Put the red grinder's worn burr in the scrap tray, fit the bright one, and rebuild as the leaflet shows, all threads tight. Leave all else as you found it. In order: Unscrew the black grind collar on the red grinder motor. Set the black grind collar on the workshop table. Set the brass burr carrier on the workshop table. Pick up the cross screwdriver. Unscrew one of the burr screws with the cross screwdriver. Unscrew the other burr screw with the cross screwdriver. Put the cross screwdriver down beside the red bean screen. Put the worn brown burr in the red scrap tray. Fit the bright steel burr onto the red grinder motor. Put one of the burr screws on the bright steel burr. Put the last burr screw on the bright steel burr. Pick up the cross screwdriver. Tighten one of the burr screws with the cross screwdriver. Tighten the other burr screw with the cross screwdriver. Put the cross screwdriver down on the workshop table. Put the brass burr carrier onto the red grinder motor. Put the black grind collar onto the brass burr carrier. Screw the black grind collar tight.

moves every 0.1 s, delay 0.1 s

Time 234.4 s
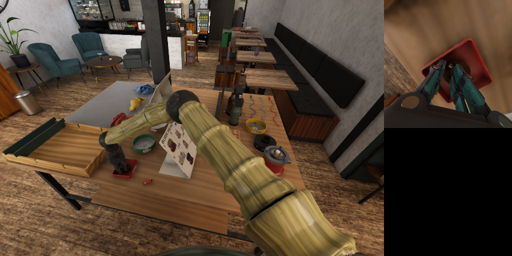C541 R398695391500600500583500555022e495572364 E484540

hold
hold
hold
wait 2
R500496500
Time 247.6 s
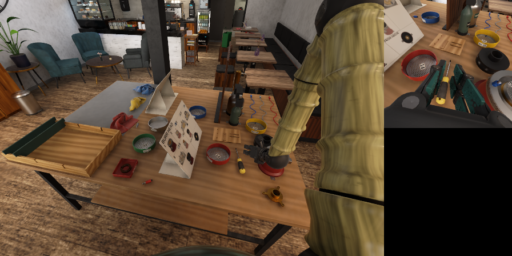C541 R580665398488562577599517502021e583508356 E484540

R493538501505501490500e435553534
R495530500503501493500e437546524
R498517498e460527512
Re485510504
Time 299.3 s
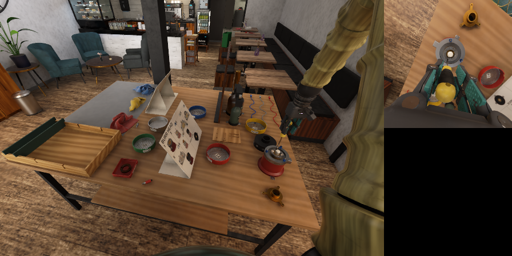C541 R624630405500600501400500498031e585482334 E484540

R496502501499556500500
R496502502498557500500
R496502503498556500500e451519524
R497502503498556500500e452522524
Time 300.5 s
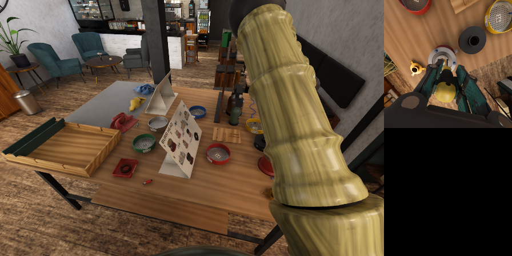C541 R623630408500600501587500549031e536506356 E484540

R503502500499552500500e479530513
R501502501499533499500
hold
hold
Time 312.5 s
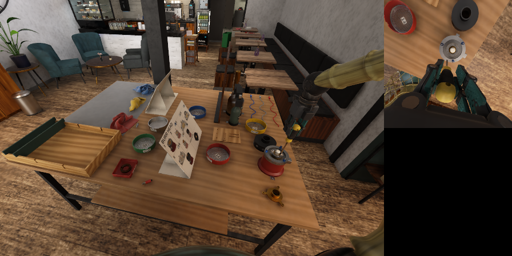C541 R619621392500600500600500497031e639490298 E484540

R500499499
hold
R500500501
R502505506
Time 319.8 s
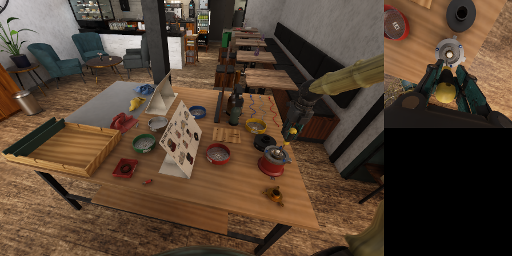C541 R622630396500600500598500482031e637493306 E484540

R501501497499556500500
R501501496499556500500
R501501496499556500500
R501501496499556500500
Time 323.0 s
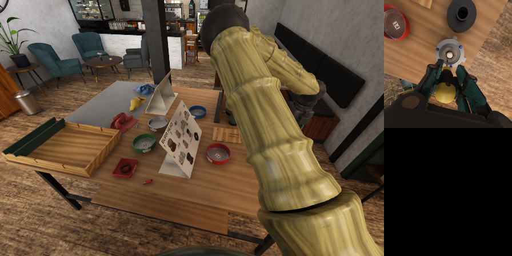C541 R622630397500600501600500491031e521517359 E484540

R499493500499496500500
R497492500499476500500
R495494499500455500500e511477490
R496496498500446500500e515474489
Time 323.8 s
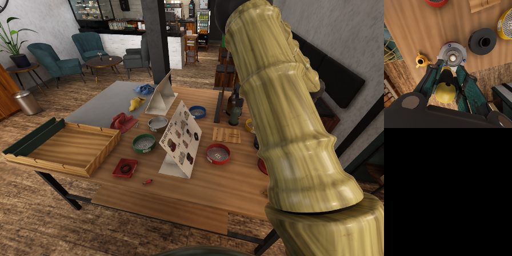C541 R620628396500600500563500578031e529502352 E484540

R498498496500444500500e532472483
R499499496500444500500e534473482
R500499496500444500500e537475482
R501499496500444500500e540477481
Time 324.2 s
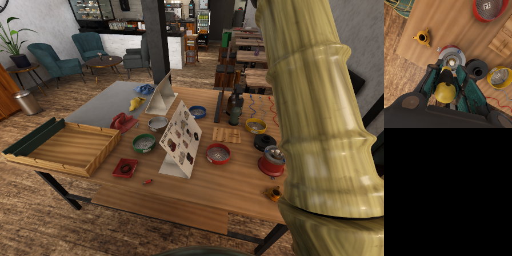C541 R619628394500600500494500600031e543490345 E484540

R502499496500445500500
R503499496500445500500
R503499497500444500500
R503499498500444500500
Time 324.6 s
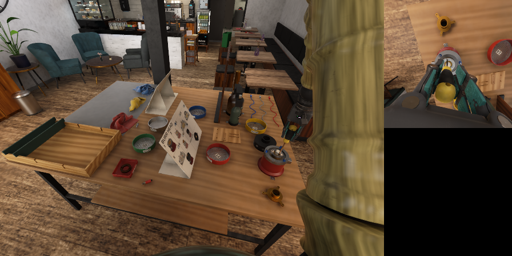C541 R620628392500600500415500553031e562481337 E484540

R503499499500445500500e541492481
R503499500500445500500
R503499501500445500500
R503499502501444500500
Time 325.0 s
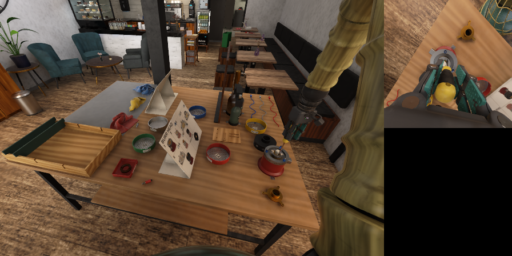C541 R622628392500600500402500483031e580477328 E484540

R503500502501444500500e542501482
R502500503501445500500
R501499504500445500500
R500499504500445499500
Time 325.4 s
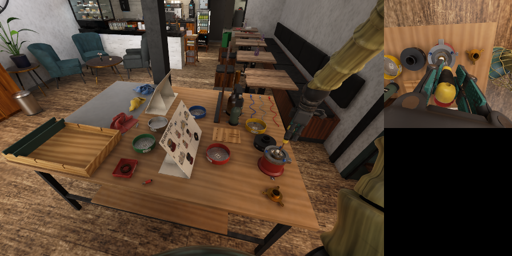C541 R623628393500600500448500415031e599477321 E484540

R500500503501445500500
R498500503500444500500
R498499503500444500500e538516485
R497499503500445500500
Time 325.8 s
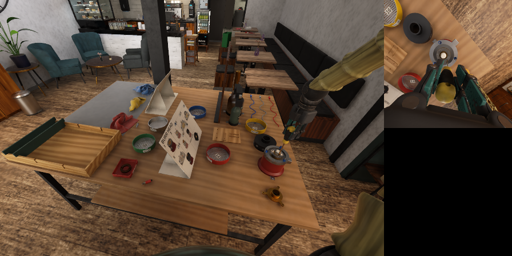C541 R623629395500600500539500408031e618482313 E484540

R495499503500445500500
R496500501501445500500
R496500501501448500500
R497501501500468500500
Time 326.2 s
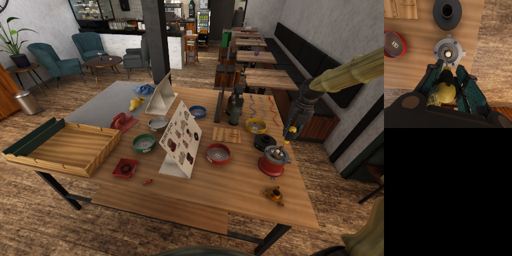C541 R622629396500600500595500468031e634491307 E484540

R498503500500489500500
R497504500
R497504499
R498503499500500499500
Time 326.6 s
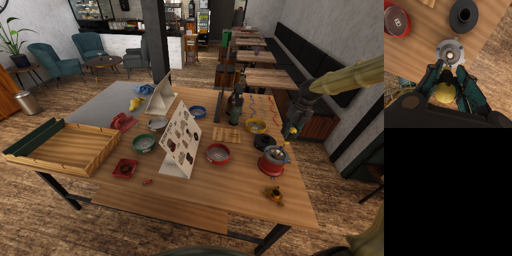C541 R621630396499600500600501497031e639495305 E484540

hold
hold
hold
R502502499500524501500
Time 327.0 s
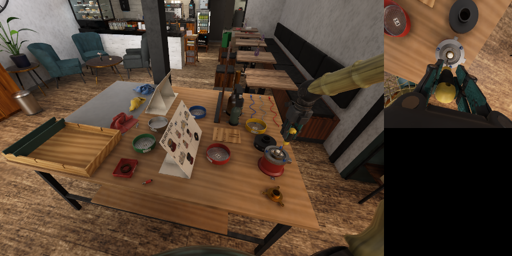C541 R621631397501600500600499497031e639495306 E484540

R503501498500547501500
R502501498499556500500
R501501497499557499500
R501501496499557499500
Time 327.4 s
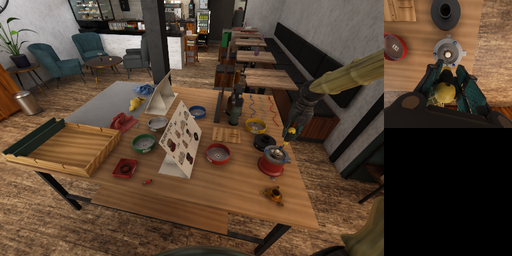C541 R622631396499600501589501454031e630489309 E484540

R502501496499556500500
R502501496499556500500
R501501495499556500500
R499501495499556499500
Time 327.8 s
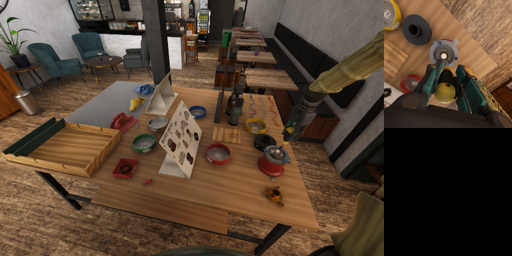C541 R623631395499600501514501401031e614481316 E484540

R497501495498556499500
R497501496498556500500e451495524
R497501496498555500500e452498523
R496501496498555500500
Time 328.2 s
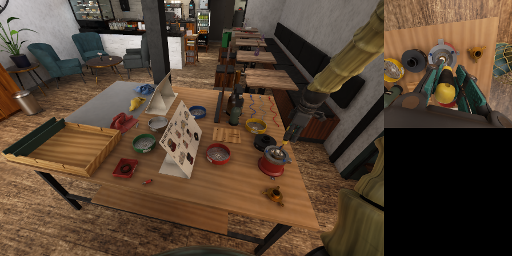C541 R623631393499600502443501418031e596478323 E484540

R495501496498556500500
R494501498498556500500
R494501499498555500500
R494501500498555501500e452512524
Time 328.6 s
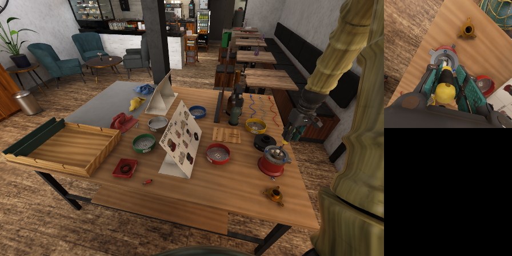C541 R621630392500600501400500499031e577478331 E484540

R495501501499556501500
R495501503499556500500
R496501503498556500500
R497501504498556500500
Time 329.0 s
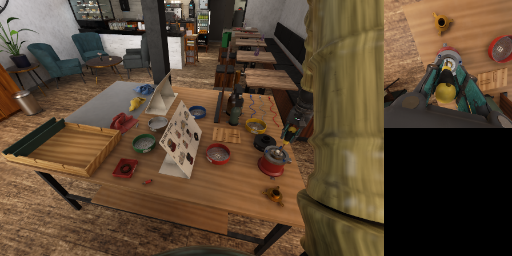C541 R620631393500600501432499574031e558483340 E484540

R498501504499555500500e456529522
R499501504499556500500e457531521
R499501504499556500500e462532520
R501501504499556500500e467532519
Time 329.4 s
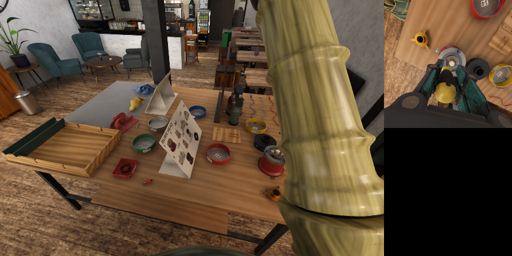C541 R619630395499600501510499599031e540494348 E484540

R502501503499556500500e471532517
R503501502499555500500
R503501501499555500500
R504501500499555500500e481530513
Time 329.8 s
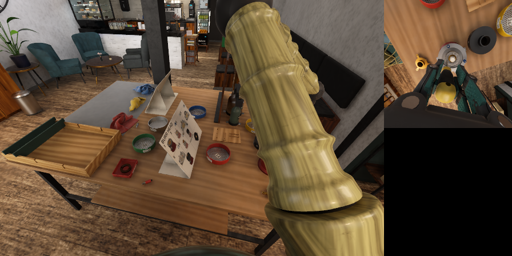C541 R620630396500600501581500558031e528506355 E484540

R504501500499552500500e483529512
R502501500499533500500
R500501499499512500500
hold
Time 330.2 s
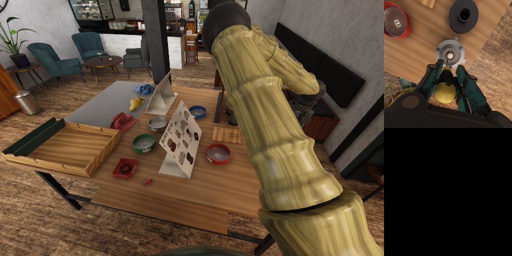C541 R622630397500600501600500493031e522516359 E484540

hold
R499497500
R499493501499495500500
R497492500499476500500
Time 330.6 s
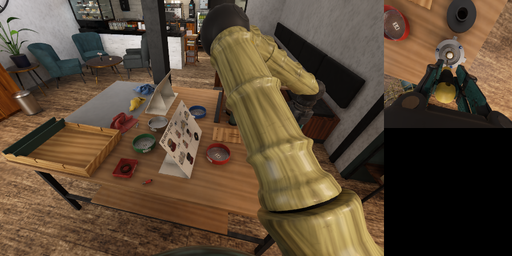C541 R622630397500600501600500490031e521516359 E484540

R495494498500455500500e510478491
R495497497500445500500e514474489
R495499497500444500500e518472487
R496499496500445500500e522472486
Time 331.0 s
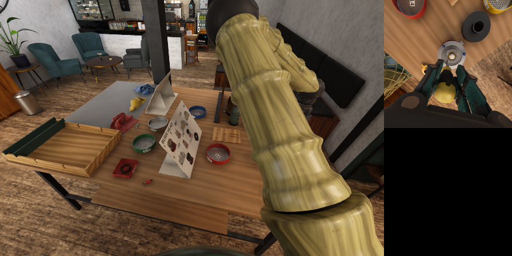C541 R620628397500600500589500545031e525508356 E484540

R497499495500445500500e525471485
R498499494500444500500e529471484
R498499494500444500500e532472483
R499499495500444500500e535473482
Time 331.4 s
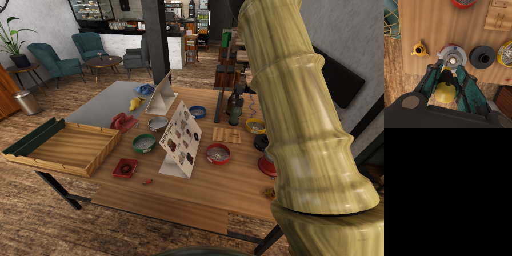C541 R619628395500600500526500597031e536496349 E484540

R501499495500444500500e538475481
R502499495500444500500
R503499496500444500500
R503499497500444500500
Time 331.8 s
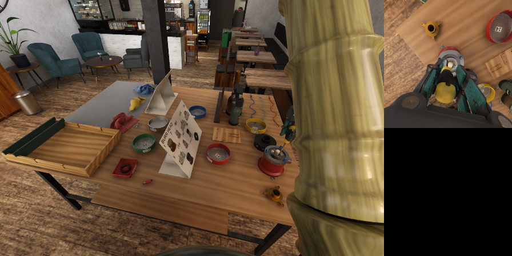C541 R619628393500600500445500583031e552484341 E484540

R504499497500444500500
R504499498500445500500e542489481
R504499499500445500500e541492482
R504499501501445500500e542494482
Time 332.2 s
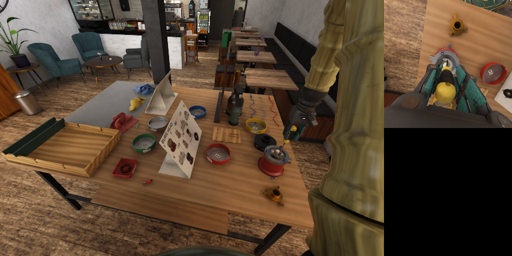C541 R621628392500600500401500514031e572478332 E484540

R504499502501444500500e543497481
R504500502500444499500e543500482
R503500503500444499500e543502482
R502499504501445500500
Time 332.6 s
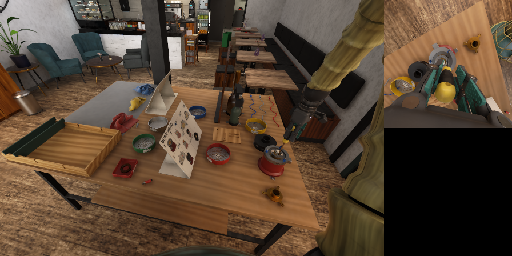C541 R623629392500600499424500435031e590477325 E484540

R501499505501445500500
R500499504500445500500e540510484
R499499504500444500500e538512485
R498500505500445500500e540514484
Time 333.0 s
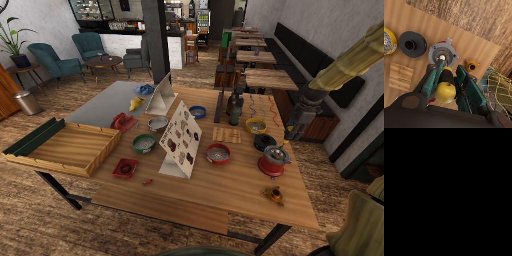C541 R624629394500600500498500400031e608479317 E484540

R497500504500445500500e541517484
R496499503500444500500
R495499502501444500500
R494500502501445500500
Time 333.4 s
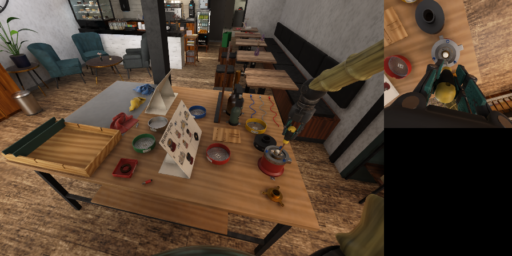C541 R623629396500600500574500432031e626486310 E484540

R494500501500449500500
R496501500500468500500
R498503500500489500500
R499504500
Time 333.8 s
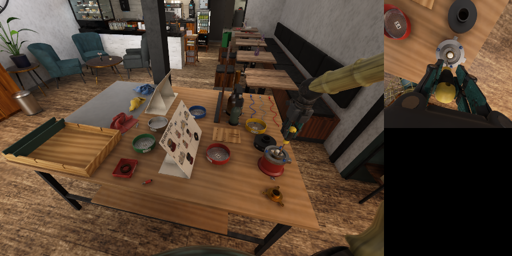C541 R621629397500600500600500495031e639495305 E484540

R498505499
hold
R499502499
hold
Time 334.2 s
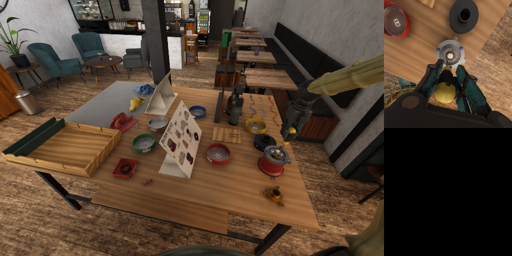C541 R621631397501600500600499496031e639495306 E484540

hold
R502502499500523501500
R504501498500547501500
R503501498499556500500
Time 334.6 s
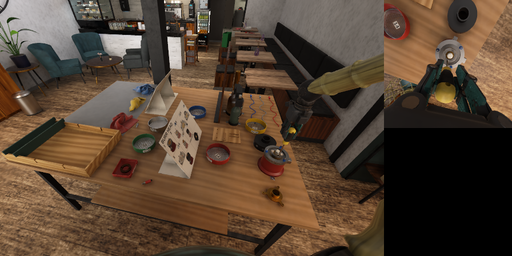C541 R621631397499600500599501483031e637494307 E484540

R502501497499556499500
R502501496499556499500
R503501495499557500500
R502501495499557500500
